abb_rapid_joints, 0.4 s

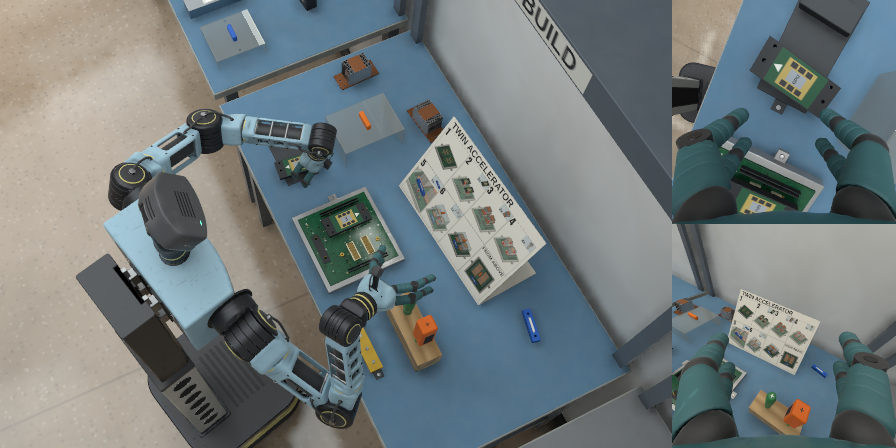R joints 17 47 43 144 -112 99 -86, 415 -353 1290, 92 11 -37, 20 -96 21, 112, tips 19 -66 131, 19 66 131, -19 66 131, -19 -66 131. L joints 68 19 -71 74 -119 105 62, 525 127 942, -5 22 -98, 98 22 0, 73, tips 19 45 131, 19 -45 131, -19 -46 131, -19 45 131. Torso joints 755. Base. Camera -85 -733 2907, 26 32 -91, 77 -64 -1
T_ROB_R: MoveAbsJ [17.3,46.6,42.6,143.9,-112.2,98.9,-86.1], vmax, fine, tool0;
T_ROB_R: g_MoveTo 111.7;
T_ROB_R: Set_thumb [18.6,-65.9,131.2];
T_ROB_R: Set_index [18.6,65.7,131.2];
T_ROB_R: Set_middle [-18.6,65.7,131.2];
T_ROB_R: Set_ring [-18.6,-65.7,131.2];
T_ROB_L: MoveAbsJ [67.5,19.0,-71.5,74.0,-119.3,105.2,62.5], vmax, fine, tool0;
T_ROB_L: g_MoveTo 73.1;
T_ROB_L: Set_thumb [18.6,44.7,131.1];
T_ROB_L: Set_index [18.6,-44.6,130.9];
T_ROB_L: Set_middle [-18.6,-45.6,131.2];
T_ROB_L: Set_ring [-18.6,44.8,131.0];
Set_torso [754.6];
Set_base [0.0,0.0,0.0];

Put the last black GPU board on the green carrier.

T_ROB_L: MoveAbsJ [59.4,30.2,-61.8,80.2,-117.5,99.6,93.1], vmax, fine, tool0;
T_ROB_L: g_MoveTo 73.4;
T_ROB_L: Set_thumb [18.6,44.8,131.1];
T_ROB_L: Set_index [18.6,-44.8,130.9];
T_ROB_L: Set_middle [-18.6,-45.3,131.2];
T_ROB_L: Set_ring [-18.6,44.3,131.0];
Set_base [0.0,0.1,0.0];
